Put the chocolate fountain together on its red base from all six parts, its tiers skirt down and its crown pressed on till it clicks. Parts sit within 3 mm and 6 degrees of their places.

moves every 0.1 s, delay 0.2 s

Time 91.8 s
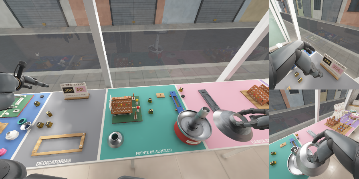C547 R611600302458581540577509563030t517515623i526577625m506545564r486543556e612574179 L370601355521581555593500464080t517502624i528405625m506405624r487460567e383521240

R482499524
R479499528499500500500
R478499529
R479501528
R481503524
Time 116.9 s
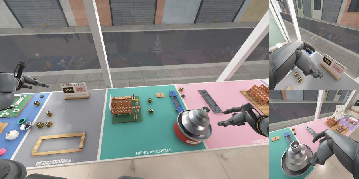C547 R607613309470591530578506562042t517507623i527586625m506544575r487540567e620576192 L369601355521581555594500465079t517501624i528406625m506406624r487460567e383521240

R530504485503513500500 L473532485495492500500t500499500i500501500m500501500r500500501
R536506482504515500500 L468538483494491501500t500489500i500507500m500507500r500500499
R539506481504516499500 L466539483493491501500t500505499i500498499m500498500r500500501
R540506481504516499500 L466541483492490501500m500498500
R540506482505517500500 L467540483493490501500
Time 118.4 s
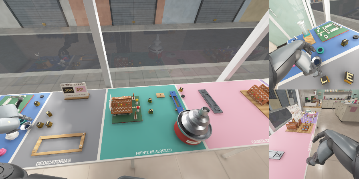C547 R660620285505581558600500492042t517507623i527586625m506544575r487540567e601588176 L320660329498596528599498513072t517498623i528409624m506409624r487460567e378551260

L494507497
L498501499500499501500
hold
hold
hold
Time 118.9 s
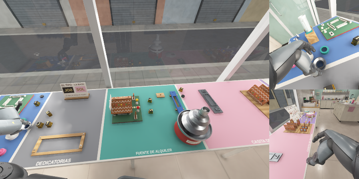C547 R662620285506581558600500490042t517507623i527586625m506544575r487540567e601588176 L314666326496597524598500518072t517498623i528409624m506409624r487460567e380559265

L501505501
L501511502
L501516503
L500518503
L500519502
L500517501
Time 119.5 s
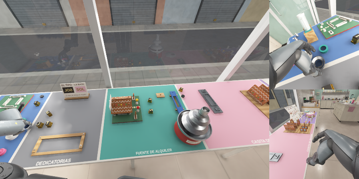C547 R662620285506581558600500490042t517507623i527586625m506544575r487540567e601588176 L315670327496597524598500518072t517498623i528409624m506409624r487460567e381563266

L500512501
L500507500
L500504500
hold
hold
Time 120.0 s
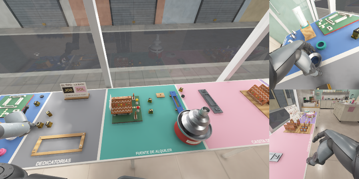C547 R662620285506581558600500490042t517507623i527586625m506544575r487540567e601588176 L314678328496597524598500518072t517498623i528409624m506409624r487460567e383571268

Lt500497500i500504500m500503500
Lt500494500i499506500m500505500
Li499506500
Lt500495500i499506500m500505500
Lt500495500i499506500m500505500
Lt500495500i499505500m500505501
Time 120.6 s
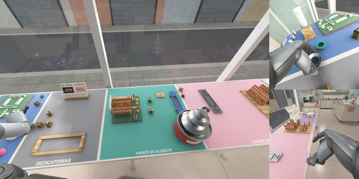C547 R662620285506581558600500490042t517507623i527586625m506544575r487540567e601588176 L314678328495597524598501518064t517493623i527414624m506411624r487460567e383571268

R500500500 Lt500496500i500505500m500505501
Lt500496500i500505500
Lt500496500i500505500m500505500
Lt500496500i500505500m500505500
Lt500496500i500505500m500505500
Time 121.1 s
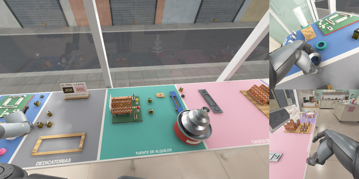C547 R662620285506581558600500490042t517507623i527586625m506544575r487540567e601588176 L314678328495597524598501518051t517487623i526423625m506415625r487460567e383571269

Lt500501500i500499500m500505500
Lm500505500
Lm500505500
Lm500505500
Lm500505500
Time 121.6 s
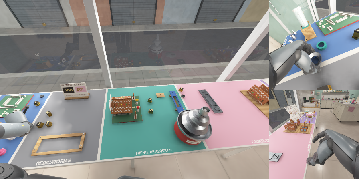C547 R662620285506581558600500490042t517507623i527586625m506544575r487540567e601588176 L314678328495597524598501518047t517486624i526424625m506420624r487460567e383571268

Lm500505500
Lm500505500
Lm500505500
Lt500499500m500500501
Lt500494500i500503500m500501500r500500499
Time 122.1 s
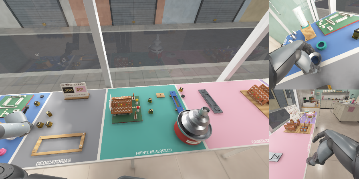C547 R662620285506581558600500490042t517507623i527586625m506544575r487540567e601588176 L314678328495597524598501518045t517486624i526424625m506425624r487460567e383571268

Lt501488499i500505499m500503499r500500497
Lt501486498i500506499m500506498
Lt501488498r500500497
L501501500t501488498i499507499m500508498r500500497
L501498500r500500497
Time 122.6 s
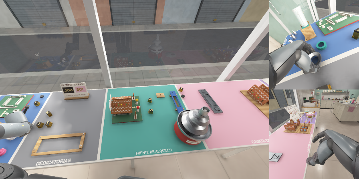C547 R662620285506581558600500490042t517507623i527586625m506544575r487540567e601588176 L314678328495597524598501518040t517483623i526425624m506426624r487460564e383571268

L502493501r500500497
L506483503500502500500r500500497
L512476505500504500500
L524472509500507500500r500499498
L535472514500510499500
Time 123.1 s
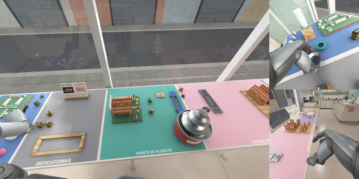C547 R662620285506581558600500490042t517507623i527586625m506544575r487540567e601588176 L316675328496597524599500517040t517483623i526426624m506427624r487460560e382567267

L543474517500512499500
L547477517500513499500r500499499
L549479517500513500500
L550480516500513500500
L551481515500513499500
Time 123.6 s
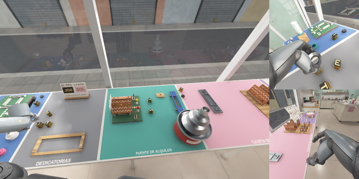C547 R662620285506581558600500490042t517507623i527586625m506544575r487540567e601588176 L334661336500597524600500499040t517483623i526426624m506427624r487459558e379552261

L551481515500513499500e501486499
L550482515500513499500
L550482516500513499500
L550482516500513500500
L551482515500513500500
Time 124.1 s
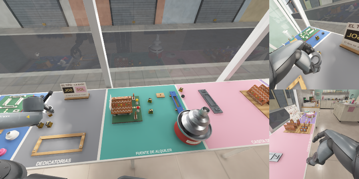C547 R662620285506581558600500490042t517507623i527586625m506544575r487540567e601588176 L362650345506597524597500475040t517483623i526426624m506427624r487458557e379544259

L551482514500513499500
L551482513500513499500
L552482511500513499500
L552483509500513500500
L552483508500513500500
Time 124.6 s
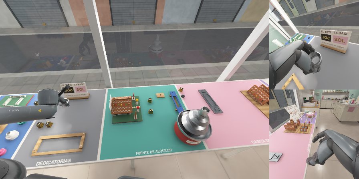C547 R662621285506581558600500490042t517507623i527586625m506544575r487540567e601588176 L389641353512597521588500452040t517483623i526426624m506427624r487458557e379543261

L552483507500513499500
L553483505500512499500e503501511
L553484503500512500500e505502515
L554484502500513500500e506505516
L554484502500513500500e507505518
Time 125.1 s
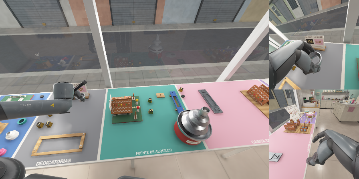C547 R662620285506581558600500490042t517507623i527586625m506544575r487540567e601588176 L418631357517597518574499433040t517483623i526426624m506427624r487458557e381544266

L553484502501513499500
L553484502501513499500
L553484502500513500500
L554484502500513500500
L554485501500513500500
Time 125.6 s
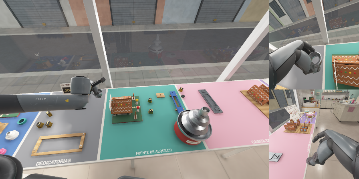C547 R662620285506581558600500490042t517507623i527586625m506544575r487540567e601588176 L450622358521597514554500416040t517483623i526426624m506427624r487458557e386548278

L553486499500513500500e519504526
L553487498500513499500e520503526
L554488496500513499500e522505527
L554491493500513500500e525507526
L554492491500513500500e527506525
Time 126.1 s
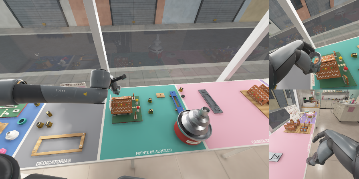C547 R662620285506581558600500490042t517507623i527586625m506544575r487540567e601588176 L476615358523597509534500406040t517483623i526426624m506427624r487458557e394551290

L553493490500512499500e528506523
L554494488500513499500e530504522
L554496487500513500500
L554496486501513500500
L554495486501513499500
